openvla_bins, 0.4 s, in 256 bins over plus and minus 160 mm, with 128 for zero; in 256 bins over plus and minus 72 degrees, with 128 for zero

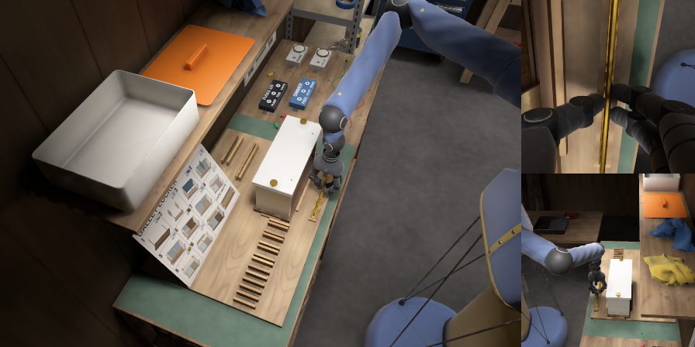R 249 49 1552, 0 61 80, 93 29 -23, 5, tips 0 -15 177, 15 13 179, -15 12 179. Base. Camera 1332, -1 -61 -79

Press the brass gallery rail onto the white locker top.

128 128 128 128 128 128 0 128 150 116 128 114 120 128 114 119 128 128 128
